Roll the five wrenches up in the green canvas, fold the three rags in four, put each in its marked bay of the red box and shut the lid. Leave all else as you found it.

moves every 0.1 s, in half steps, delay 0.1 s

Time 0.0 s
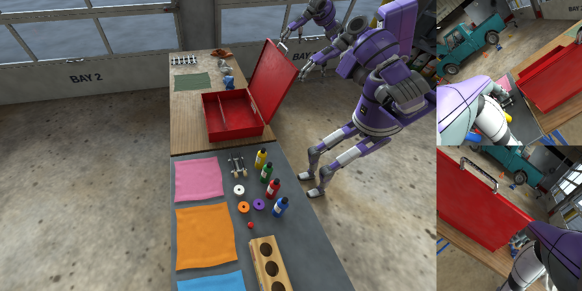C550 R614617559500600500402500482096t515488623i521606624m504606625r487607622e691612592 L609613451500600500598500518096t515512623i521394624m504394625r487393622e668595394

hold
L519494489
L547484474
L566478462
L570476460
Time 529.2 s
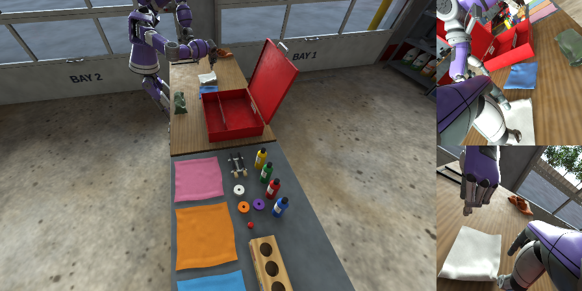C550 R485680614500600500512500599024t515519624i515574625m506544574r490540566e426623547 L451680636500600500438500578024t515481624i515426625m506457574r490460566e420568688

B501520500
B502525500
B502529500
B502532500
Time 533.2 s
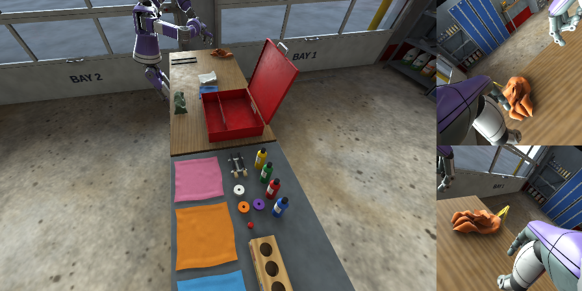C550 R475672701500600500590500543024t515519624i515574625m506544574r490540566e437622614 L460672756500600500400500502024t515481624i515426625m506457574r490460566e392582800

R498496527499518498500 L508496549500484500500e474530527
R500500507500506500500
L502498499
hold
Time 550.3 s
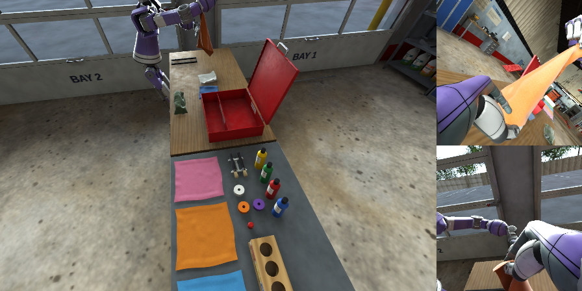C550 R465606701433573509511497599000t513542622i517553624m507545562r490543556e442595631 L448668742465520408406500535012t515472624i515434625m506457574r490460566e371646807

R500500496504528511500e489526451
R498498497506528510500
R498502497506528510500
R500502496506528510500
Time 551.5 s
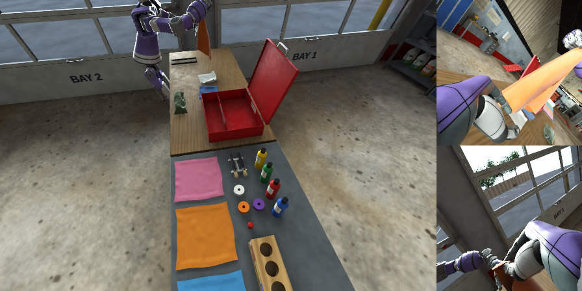C550 R464606701440554560569497572000t513542623i517553624m507545562r490543556e430605601 L448668742465520408406500535012t515472624i515434625m506457574r490460566e371646807

R498502497506528510500
R496502498505528509500
R496502498505528509500
R498502497504528511500
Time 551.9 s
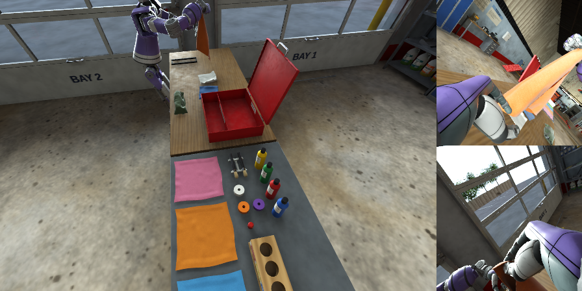C550 R464607701451546574583500556000t513542623i517553624m507545562r490543556e425605594 L448668742465520408406500535012t515472624i515434625m506457574r490460566e371646807

R498500497504528511500
R496500498505528509500
R495502499505528509500
R496502498506528510500
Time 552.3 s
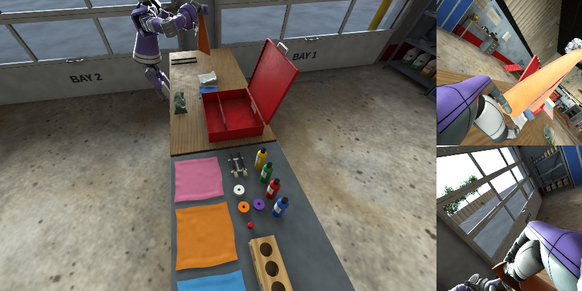C550 R463607701465540585593505537000t513542623i517553624m507545562r490543556e419602589 L448668742465520408406500535012t515472624i515434625m506457574r490460566e371646807

R496500498504528511500
R495500499504528511500e483476491
R495502499506528510500
R497502499506526510500
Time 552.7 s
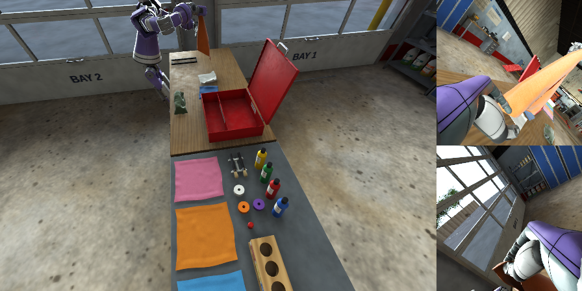C550 R463607701480534592598511517000t513542623i517553624m507545562r490543556e415597586 L448668742465520408406500535012t515472624i515434625m506457574r490460566e371646807

R500500500504516507500
Re498492501
R500500500
hold
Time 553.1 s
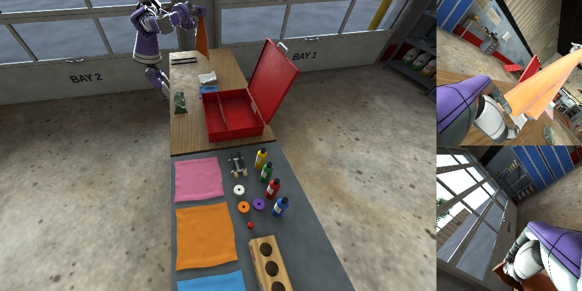C550 R463607701488531594599514508000t513542623i517553624m507545562r490543556e414596585 L448668742465520408406500535012t515472624i515434625m506457574r490460566e371646807

hold
hold
hold
hold
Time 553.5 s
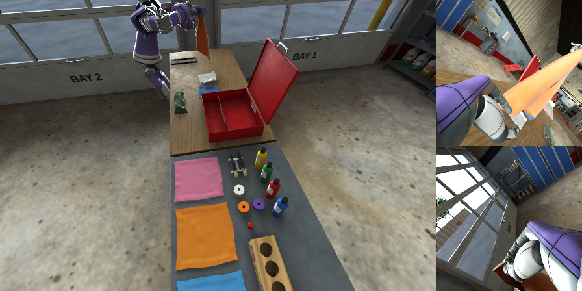C550 R463607701488531594599515508000t513542623i517553624m507545562r490543556e413596585 L448668742465520408406500535012t515472624i515434625m506457574r490460566e371646807

hold
hold
hold
hold
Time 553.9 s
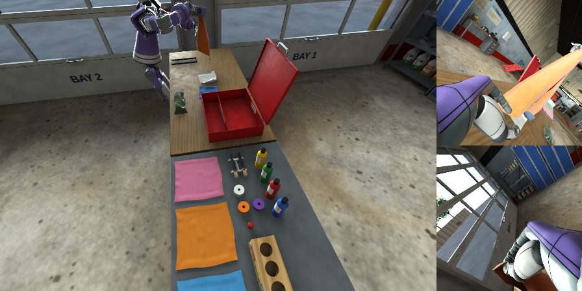C550 R463607701488531594599515508000t513542623i517553624m507545562r490543556e413596585 L448668742465520408406500535012t515472624i515434625m506457574r490460566e371646807

hold
hold
hold
hold
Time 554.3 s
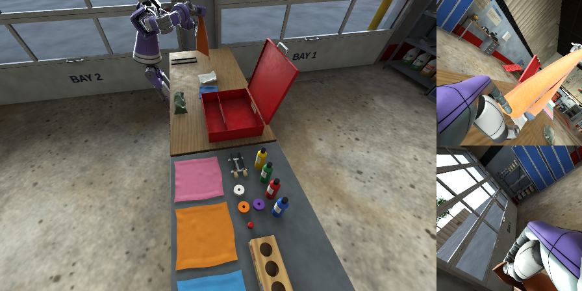C550 R463607701488531594599515508000t513542623i517553624m507545562r490543556e414596585 L448668742465520408406500535012t515472624i515434625m506457574r490460566e371646807

hold
hold
hold
hold
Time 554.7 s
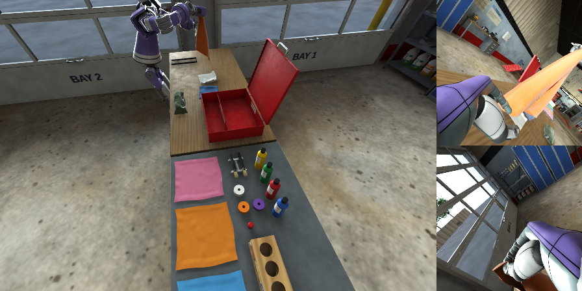C550 R463607701488531594599515508000t513542623i517553624m507545562r490543556e414596585 L448668742465520408406500535012t515472624i515434625m506457574r490460566e371646807

hold
hold
hold
hold
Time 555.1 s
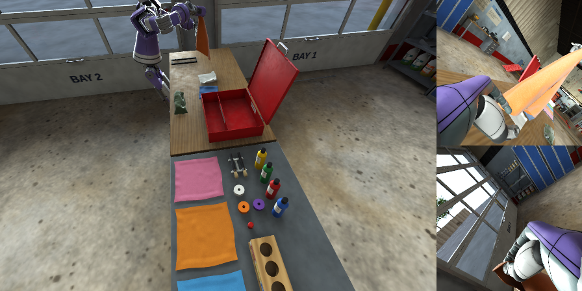C550 R463607701488531594599515508000t513542623i517553624m507545562r490543556e414596585 L448668742465520408406500535012t515472624i515434625m506457574r490460566e371646807

hold
hold
hold
hold
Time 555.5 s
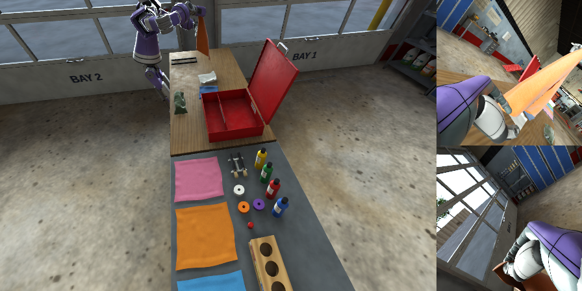C550 R463607701488531594599515508000t513542623i517553624m507545562r490543556e414596585 L448668742465520408406500535012t515472624i515434625m506457574r490460566e371646807

hold
hold
hold
hold
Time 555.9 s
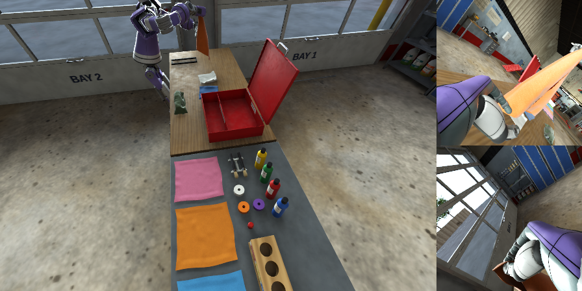C550 R463607701488531594599515508000t513542623i517553624m507545562r490543556e413596585 L448668742465520408406500535012t515472624i515434625m506457574r490460566e371646807

hold
R501498502486498497500
R501496502474494495500
R501494502468492494500
R501496502466490495500
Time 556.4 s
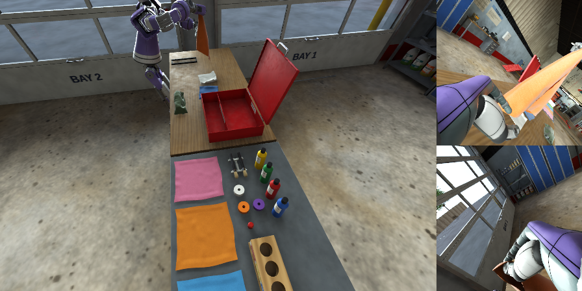C550 R463607700486543589599513509000t513542623i517553624m507545562r490543556e414593587 L448668742465520408406500535012t515472624i515434625m506457574r490460566e371646807

R500496504466490495500
R500496504468492494500
R499494503468492494500
R499494503468492494500e510460529
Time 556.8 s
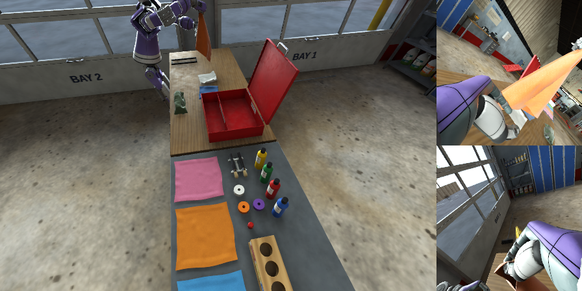C550 R463607701483564575599511513000t513542623i517553624m507545562r490543556e418587592 L448668742465520408406500535012t515472624i515434625m506457574r490460566e371646807

R499496505468492494500
R499498505468492494500
R500494504468490494500
R500496504468490494500
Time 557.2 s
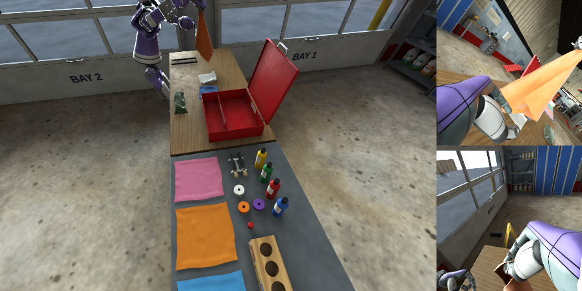C550 R463606701483581556598509517000t513542623i517553624m507545562r490543556e420579598 L448668742465520408406500535012t515472624i515434625m506457574r490460566e371646807

R501498506468492494500
R499498505468492494500
R499498505468492494500
R500498504468492494500
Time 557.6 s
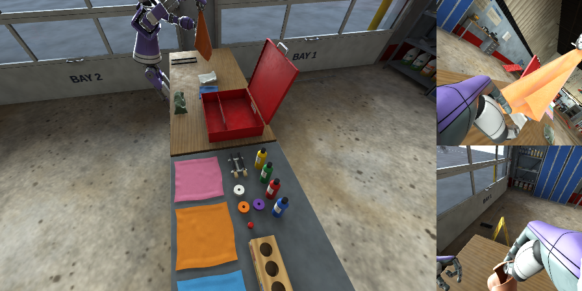C550 R463606701484593533597509521000t513542623i517553624m507545562r490543556e423572607 L448668742465520408406500535012t515472624i515434625m506457574r490460566e371646807

R499500505468492494500e505468546
R499500505468492494500
R500498507468492494500
R499498505470492493500
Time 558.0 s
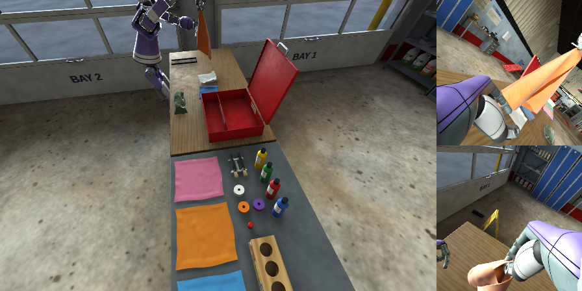C550 R463606701488599509596510525000t513542623i517553624m507545562r490543556e424566616 L448668742465520408406500535012t515472624i515434625m506457574r490460566e371646807

R499500503482496497500
R500500500495498499500
hold
R500500500500500500500
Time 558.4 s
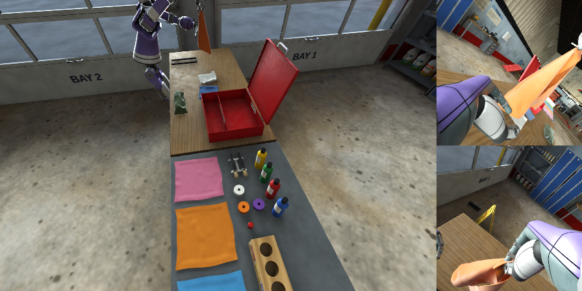C550 R463606701490599497596510527000t513542623i517553624m507545562r490543556e424563623 L448668742465520408406500535012t515472624i515434625m506457574r490460566e371646807

hold
hold
hold
hold
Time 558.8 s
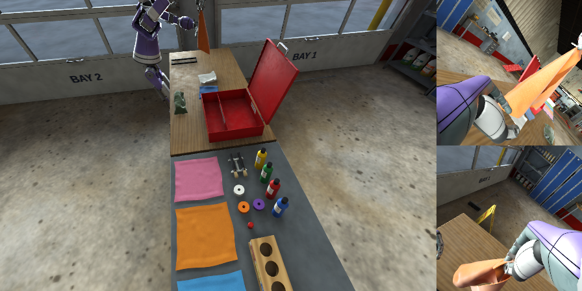C550 R463606701490599497596510527000t513542623i517553624m507545562r490543556e424563623 L448668742465520408406500535012t515472624i515434625m506457574r490460566e371646807

hold
hold
hold
hold
